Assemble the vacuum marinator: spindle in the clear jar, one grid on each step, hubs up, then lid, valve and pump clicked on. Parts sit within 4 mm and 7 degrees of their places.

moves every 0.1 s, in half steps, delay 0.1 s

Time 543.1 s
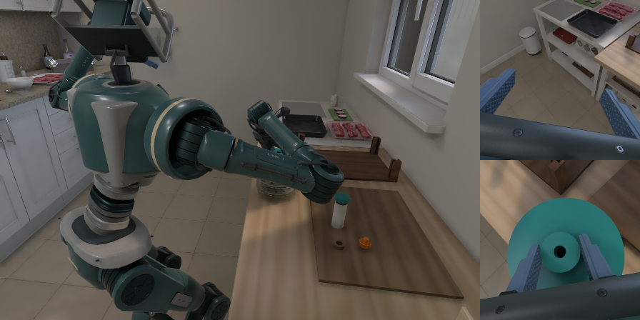C525 R536607495537581545576501435053e548584406 L410538562557547567559533426110e332569532

hold
hold
R500498500
R501478498
R507456492500504500492
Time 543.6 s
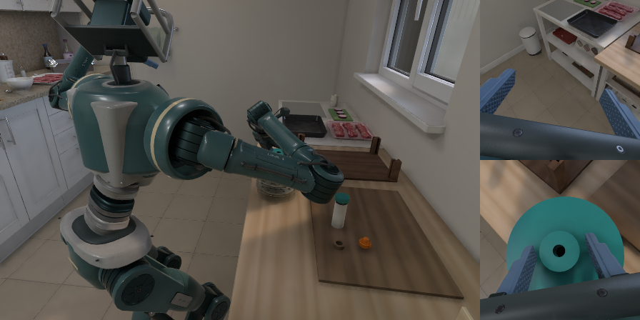C525 R535608495538581545576501435064e548584406 L410538562557547567559533426110e332569532

R532448470500512500500
R560452444497518500500
R577464427497520500500
R580476424499520502500
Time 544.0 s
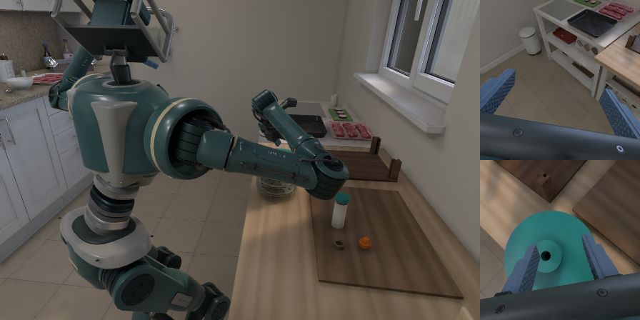C525 R542598488541581541570500429056e550579402 L410538563557547567559533426110e332569532

R580484421500518500500
R580490418498518499500
R575498414497518500500
R572504412499520502500
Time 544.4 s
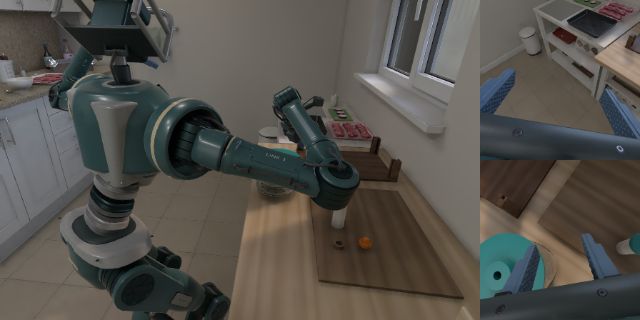C525 R559594471546582534560500420056e548573382 L410538562557547567559533426110e332569532

R566512409500520500500
R560520407500520500500
R555526404499518502500
R549532402499518502500
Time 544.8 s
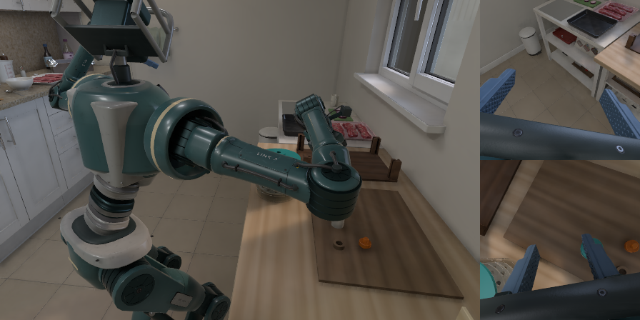C525 R574596451550582527547500412056e540564362 L410538562557547567559533426110e332569532

R545542403500518500500e448446438
R539550407500518500500
R535560414500518500500
R532572424499516502500
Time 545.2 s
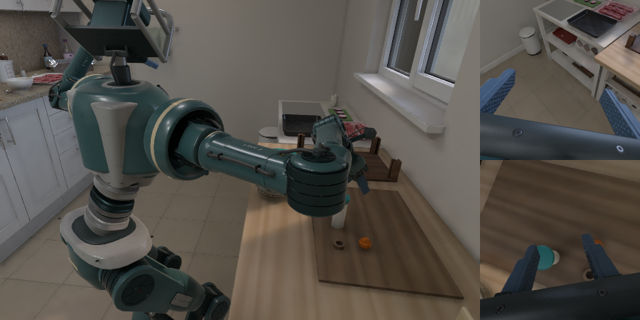C525 R583605430553583520535500406056e529553349 L410538562557547567559533426110e332569532

R524582442499512502500
R517586459500510500500
R510574477500506500500
R502556491500504500500
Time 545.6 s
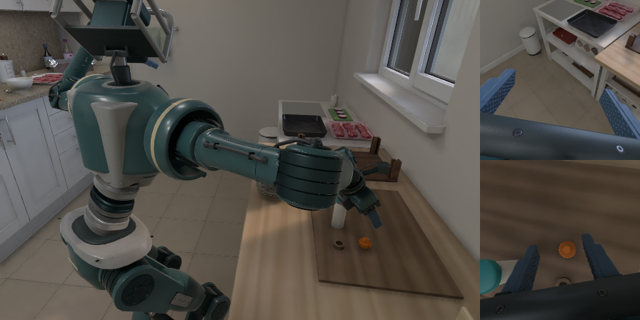C525 R589622417554583514526500403056e526549347 L410538562557547567559533426110e332569532

R500532497
hold
hold
hold
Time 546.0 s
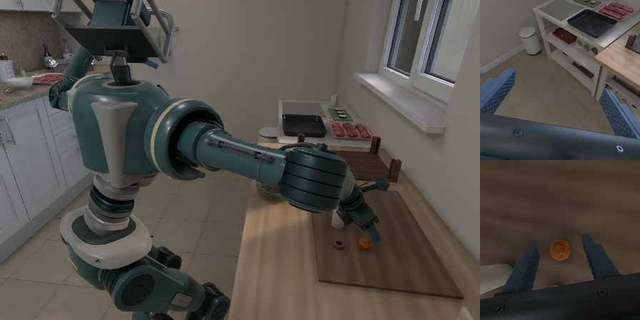C525 R589630415554583513524500403056e528551348 L410538562557547567559533426110e332569532

hold
R502518507500500500494
R505538512
R505548510
R503544503
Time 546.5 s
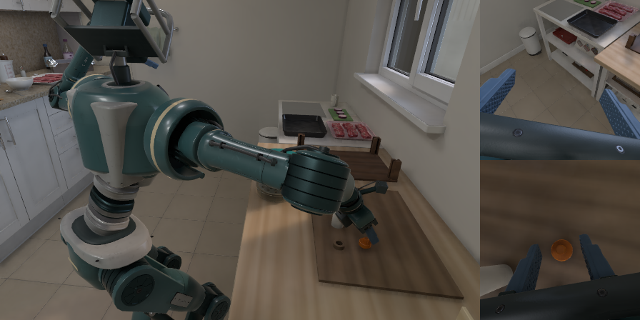C525 R590634417554583513524500403050e530554350 L410538562557547567559533426110e332569532

R500526500
hold
hold
R498500499500500500460
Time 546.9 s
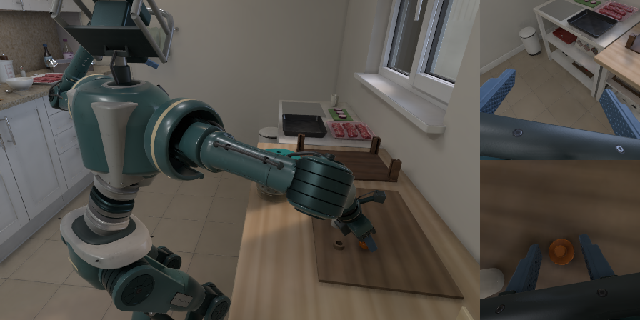C525 R590640417554583513524500403050e531556351 L410538562557547567559533426110e332569532

R500500500500500500460
R500500500500500500460
R500500500500500500461
hold
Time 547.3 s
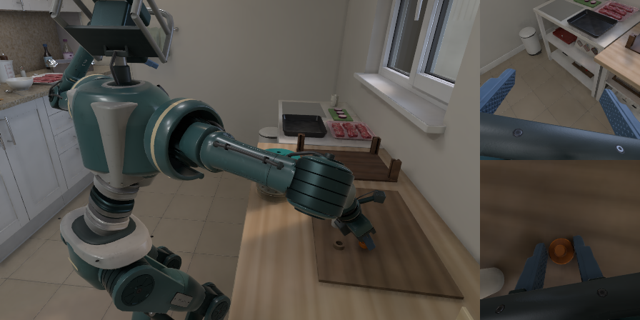C525 R590640417554583513524500403032e531556351 L410538562557547567559533426110e332569532

hold
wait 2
R500496500
R500476500
R497452503500498500500
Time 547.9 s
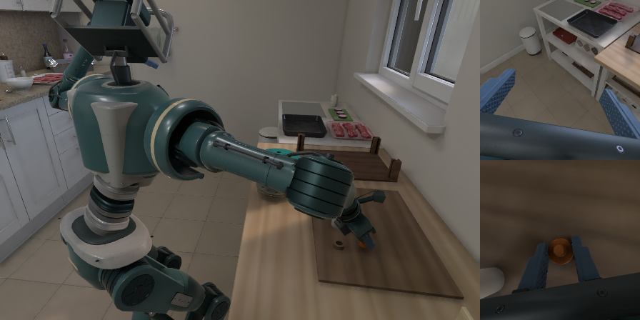C525 R590639417554583513524500403030e531556351 L410538562557547567559533426110e332569532

R491426513500494500500
R483410525500490500500
R473408540497488500500
R462414552500486500500
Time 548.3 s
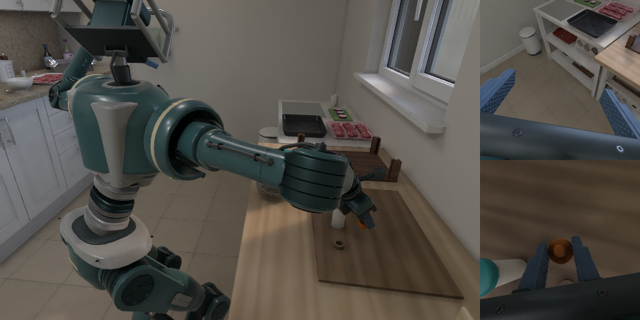C525 R587622421554583516529500404030e528551348 L410538562557547567559533426110e332569532

R455426564500486500500
R451436568500486500500
R446444577500484500500
R444450582500482500500
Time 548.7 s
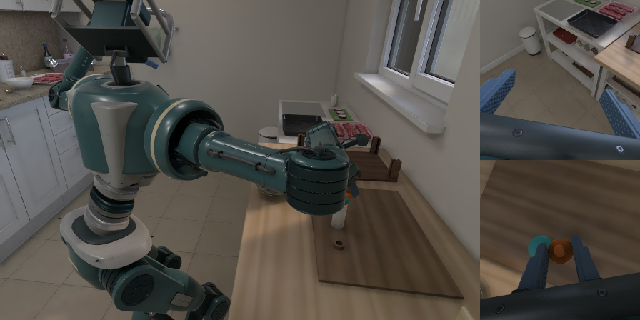C525 R577607435552583522539499408030e530553350 L410538562557547567559533426110e332569532

R443458583500482500500
R442462585500482500500
R439468585500482500500e548548585
R438474586500482500500e546542593
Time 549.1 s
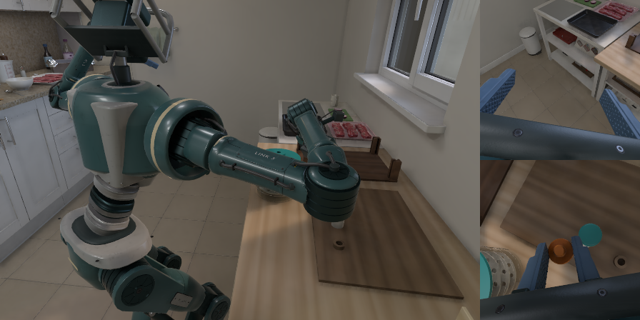C525 R565598453548583528551499414030e539564362 L410538562557547567559533426110e332569532

R438482589500482500500e541538599
R437490591500482500500
R437494591502482501500
R435500589502480501500
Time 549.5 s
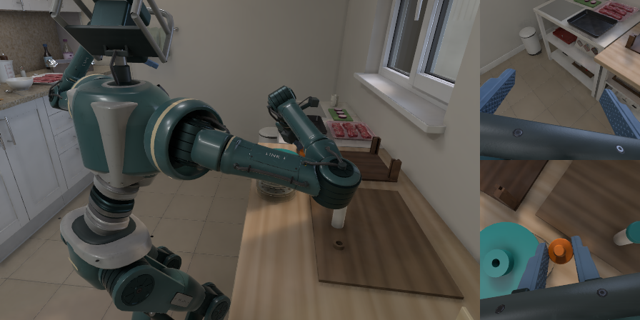C525 R551594473544583534563499422030e548572384 L410538562557547567559533426110e332569532

R435508589500480500500
R439516585500480500500
R456522562501484498500
R471524539503488500500
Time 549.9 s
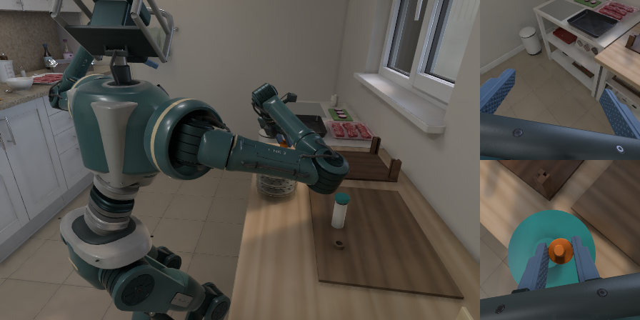C525 R538596491538583540573499432030e550578406 L410538563557547567559533426110e332569532

R486518517502492501500
hold
R500502500
R500500500
hold
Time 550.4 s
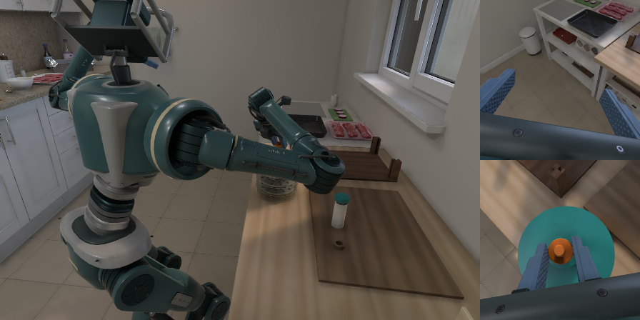C525 R535599495536583542576500435030e549580410 L410538562557547567559533426110e332569532

R500504500
R499508502
R500512500
R500516500
R500518500
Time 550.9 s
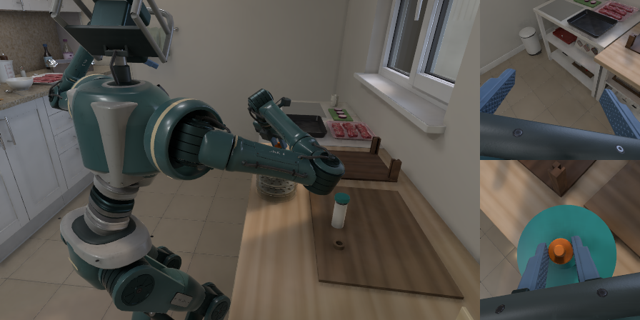C525 R535601495536583542576500435030e549581410 L410538562557547567559533426110e332569532

R500522500
R500528500
R500532500
R500532500
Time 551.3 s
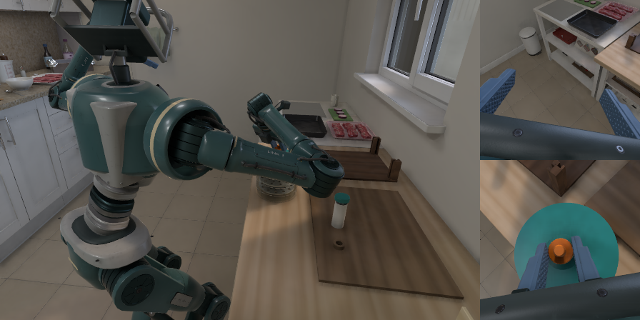C525 R535603495537582544576500435030e549582408 L410538562557547567559533426110e332569532

R500522500
R500508500
R500496500
R500494500
